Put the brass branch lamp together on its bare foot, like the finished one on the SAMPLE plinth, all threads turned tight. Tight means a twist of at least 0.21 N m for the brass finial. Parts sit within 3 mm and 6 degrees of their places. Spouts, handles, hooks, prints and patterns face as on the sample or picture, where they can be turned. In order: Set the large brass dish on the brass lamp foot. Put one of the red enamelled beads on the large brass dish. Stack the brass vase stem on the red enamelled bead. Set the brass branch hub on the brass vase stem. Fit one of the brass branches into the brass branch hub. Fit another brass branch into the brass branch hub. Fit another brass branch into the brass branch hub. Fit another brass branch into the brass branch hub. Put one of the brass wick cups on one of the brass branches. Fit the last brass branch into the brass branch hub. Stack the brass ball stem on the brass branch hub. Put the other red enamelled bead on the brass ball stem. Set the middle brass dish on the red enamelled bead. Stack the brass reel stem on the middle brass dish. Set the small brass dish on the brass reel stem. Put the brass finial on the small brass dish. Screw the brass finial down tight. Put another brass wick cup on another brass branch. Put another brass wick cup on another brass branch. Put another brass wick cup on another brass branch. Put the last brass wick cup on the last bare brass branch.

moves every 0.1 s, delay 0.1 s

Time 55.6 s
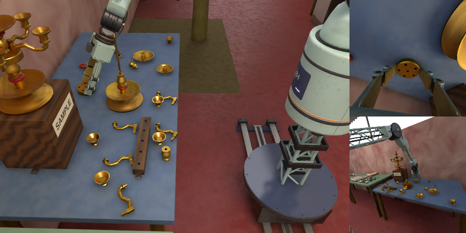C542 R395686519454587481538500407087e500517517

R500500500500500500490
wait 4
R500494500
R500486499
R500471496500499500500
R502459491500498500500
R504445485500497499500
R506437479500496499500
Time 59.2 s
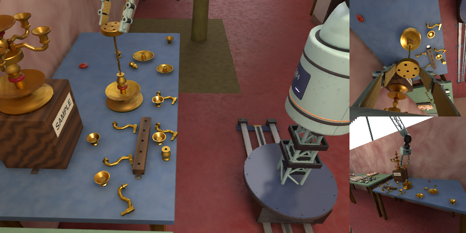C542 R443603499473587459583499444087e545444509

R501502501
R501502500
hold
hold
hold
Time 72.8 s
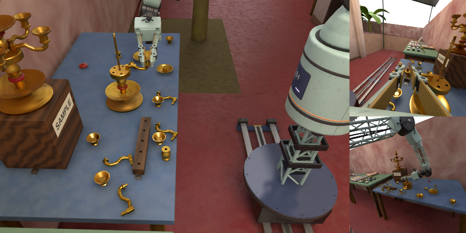C542 R471644503504525403400500496021e516519555

hold
hold
hold
R500495504
R500489509
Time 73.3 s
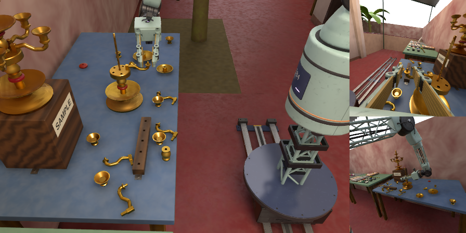C542 R471644503504525403400500496038e516519555

R501487513501501500500
R502491516503503500500
R506506520506508501500
R511523523509513501506
R516540521512517499500
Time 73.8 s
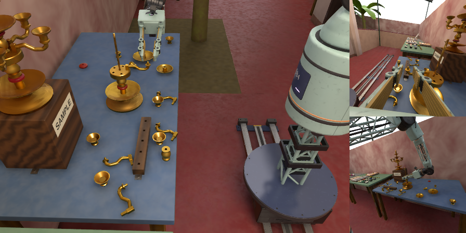C542 R473642511495531405400499505038e521512560

R519552516515519498500
R519553509515516497500
R518548502514512496500
R513539498511507496500
R508528496508504497500
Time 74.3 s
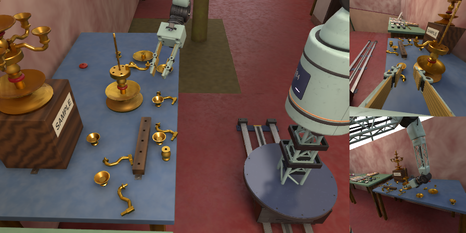C542 R483669517470550419406499534044e529511569

R503518497506502498500
R501509497
R499503499
R499501499
R499500499
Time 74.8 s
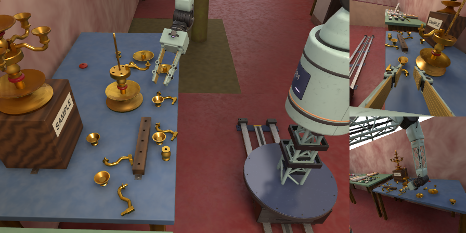C542 R484676515469556423407498536044e527513568

hold
hold
hold
R499504498
R498509495
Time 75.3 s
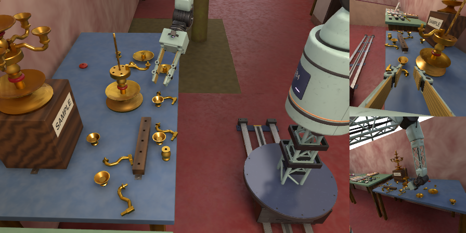C542 R484676515469556423407498536044e527512568

R497516492
R496520490500501500500
R497518491
R498513493
R499509496
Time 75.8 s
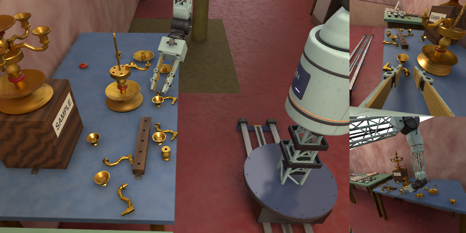C542 R482685511469556423407499537044e522520566

R499507497
hold
hold
hold
R500500500500500500460
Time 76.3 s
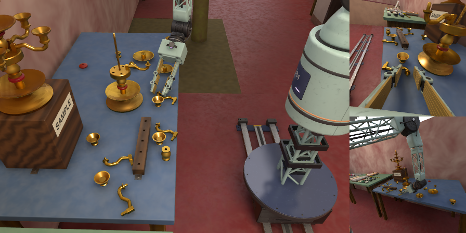C542 R482687510469556423407498537044e521523566

R500500500500500500460
R500500500500500500460
R500500500500500500464
hold
hold
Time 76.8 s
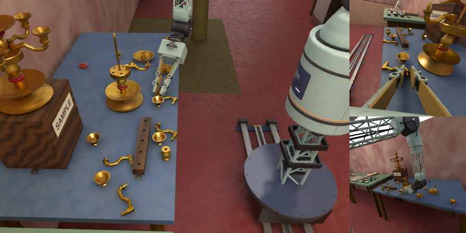C542 R482687510469556423407498537021e521523565

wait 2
R500494500
R499487500
R497480503502499498500
R494476506505498495500
R487470511510497491500
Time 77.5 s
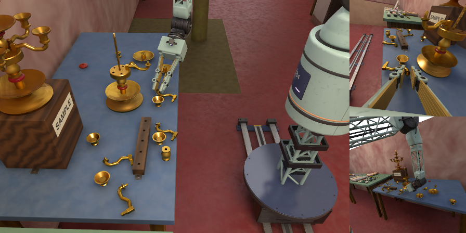C542 R481682510469557424407498537020e522517564

R481466515514496489500
R475464517518496488500
R471464517521497489500
R469465515521498490500
R468467514521498491500
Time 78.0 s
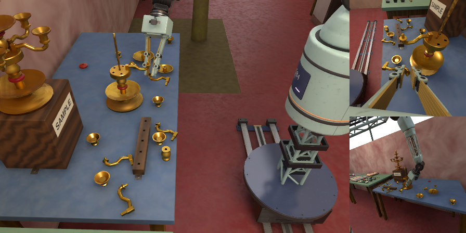C542 R471664518486579441406507532020e524489545

R466469512521499492500
R465470509521500493500
R465471507521501494500
R463472504521501494500
R463473501521502494500
